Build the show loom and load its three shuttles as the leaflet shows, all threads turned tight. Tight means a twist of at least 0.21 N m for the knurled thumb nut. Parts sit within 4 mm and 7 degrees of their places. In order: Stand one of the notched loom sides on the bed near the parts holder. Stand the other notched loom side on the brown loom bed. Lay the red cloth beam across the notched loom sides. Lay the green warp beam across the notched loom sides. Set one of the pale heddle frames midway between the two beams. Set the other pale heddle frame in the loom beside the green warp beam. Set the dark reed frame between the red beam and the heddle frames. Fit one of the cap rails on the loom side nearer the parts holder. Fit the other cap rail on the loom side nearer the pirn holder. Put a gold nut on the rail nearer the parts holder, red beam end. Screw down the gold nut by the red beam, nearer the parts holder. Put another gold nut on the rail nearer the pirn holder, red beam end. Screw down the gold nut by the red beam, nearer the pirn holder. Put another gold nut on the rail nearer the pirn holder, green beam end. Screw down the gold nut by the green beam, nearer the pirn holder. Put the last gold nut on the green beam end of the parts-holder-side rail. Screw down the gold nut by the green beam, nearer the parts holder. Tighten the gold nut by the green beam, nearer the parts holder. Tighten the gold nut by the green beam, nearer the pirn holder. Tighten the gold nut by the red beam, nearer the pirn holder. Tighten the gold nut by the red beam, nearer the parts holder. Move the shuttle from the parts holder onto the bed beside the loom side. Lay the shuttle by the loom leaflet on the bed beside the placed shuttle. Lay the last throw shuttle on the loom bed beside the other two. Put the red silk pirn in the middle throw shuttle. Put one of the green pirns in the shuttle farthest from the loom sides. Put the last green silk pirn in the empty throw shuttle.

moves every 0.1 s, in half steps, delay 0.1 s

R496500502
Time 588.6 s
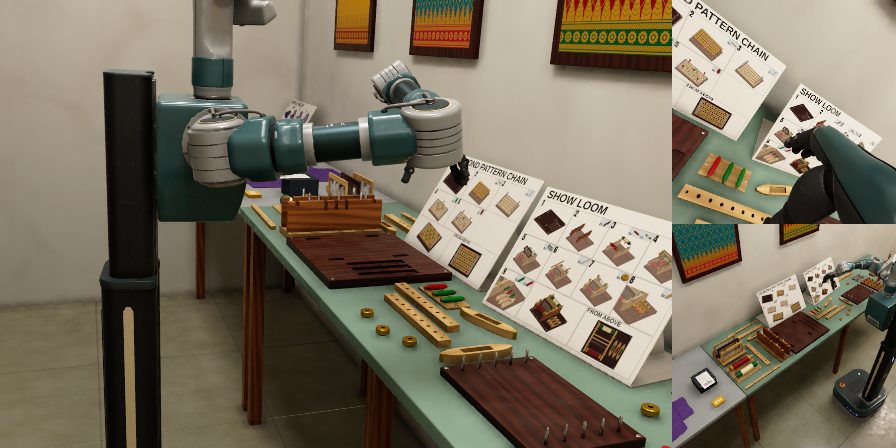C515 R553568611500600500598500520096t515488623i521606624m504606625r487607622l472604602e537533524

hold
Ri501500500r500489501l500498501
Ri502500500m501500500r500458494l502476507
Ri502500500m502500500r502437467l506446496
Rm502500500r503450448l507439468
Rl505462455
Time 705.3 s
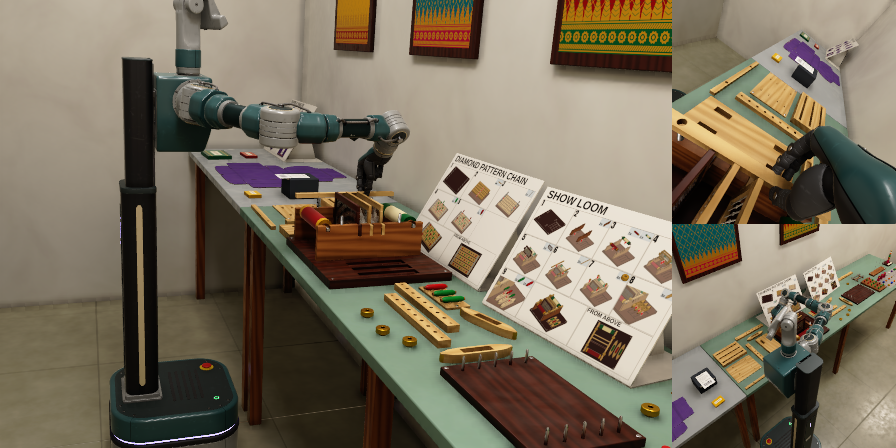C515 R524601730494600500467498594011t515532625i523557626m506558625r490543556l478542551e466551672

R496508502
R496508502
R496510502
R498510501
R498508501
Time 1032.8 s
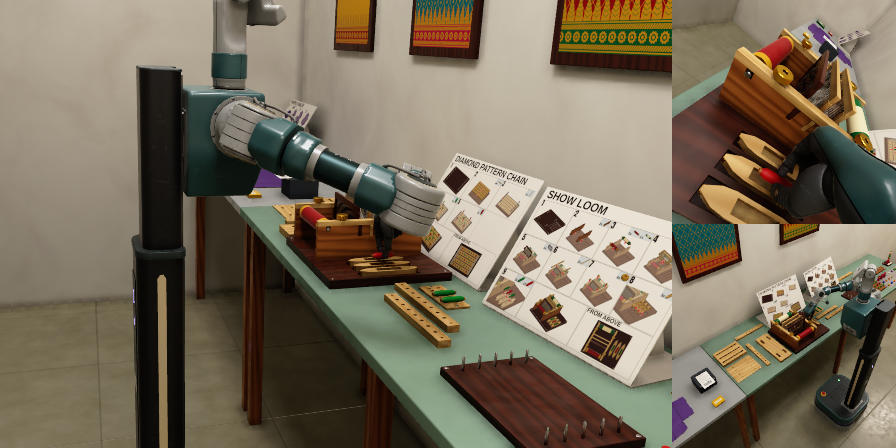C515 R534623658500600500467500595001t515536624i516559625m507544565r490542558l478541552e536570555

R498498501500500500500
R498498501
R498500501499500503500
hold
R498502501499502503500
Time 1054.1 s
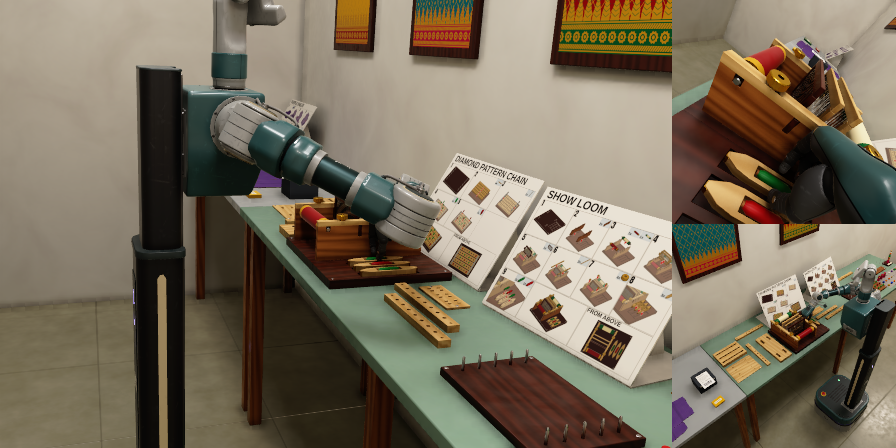C515 R530626667494599511468488594011t516528625i515566625m506543571r490541564l478539559e535576559

R495438483m500501502r500499501
R491428460
R487428440
R484426428
R484428428
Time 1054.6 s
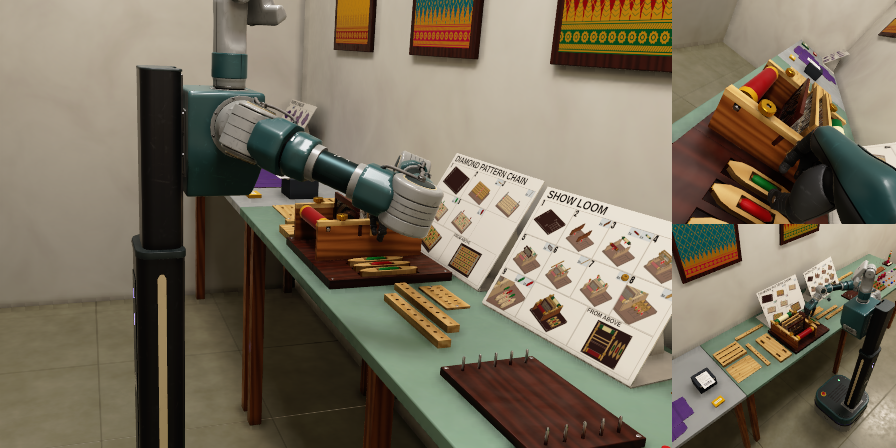C515 R529610659495599511468488594011t516528625i515566625m507543574r490540566l478539559e534569551

R485434435e477458436
R486444443
R491458458
R493472475499500503500
R495486489
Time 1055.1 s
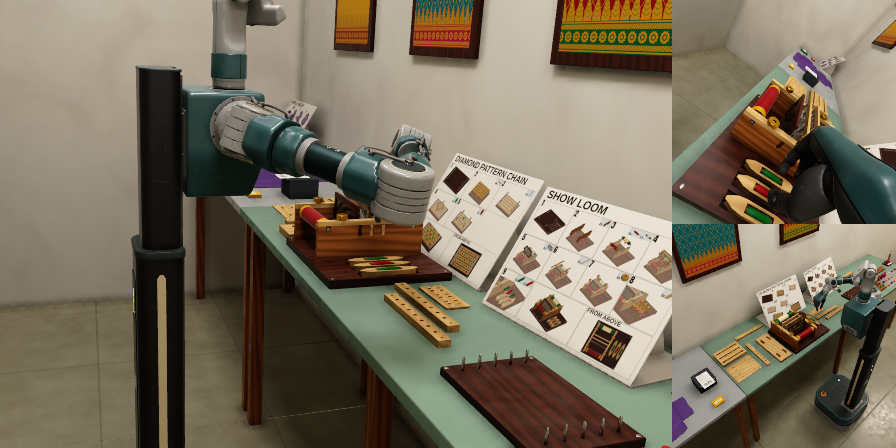C515 R526595643495599511468488594011t516528625i515566625m507543574r490540566l479539559e528559536

hold
hold
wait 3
R498502501
hold
hold
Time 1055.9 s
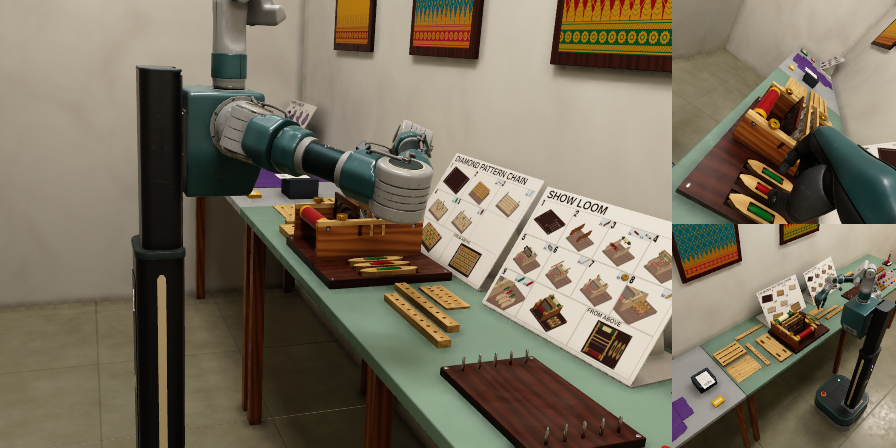C515 R526593641493599511468488594011t516528625i515566625m507543574r490540566l479539559e528559534

hold
hold
hold
hold
hold
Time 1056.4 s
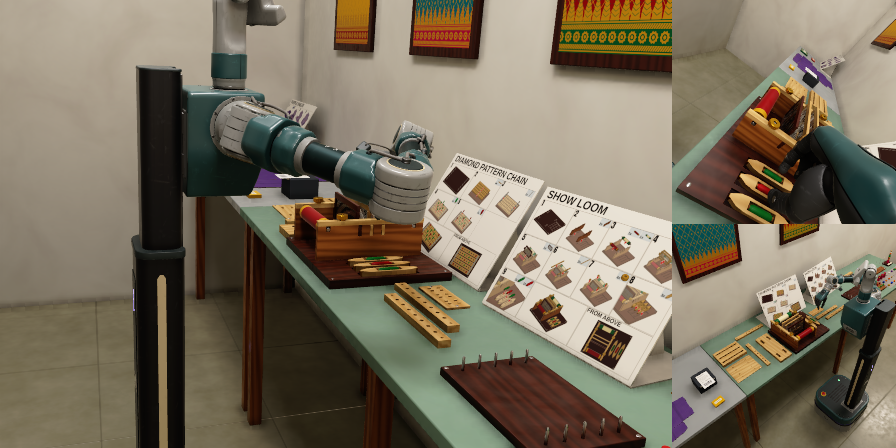C515 R526594641493599511468488594011t516528625i515566625m507543574r490540566l479539559e528559534

hold
hold
hold
hold
hold
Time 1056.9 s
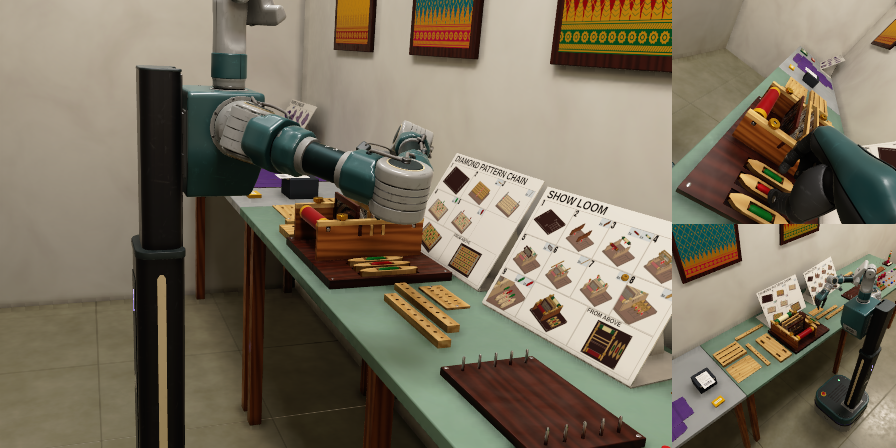C515 R526594641493599511468488594011t516528625i515566625m507543574r490540566l479539559e528559534

done
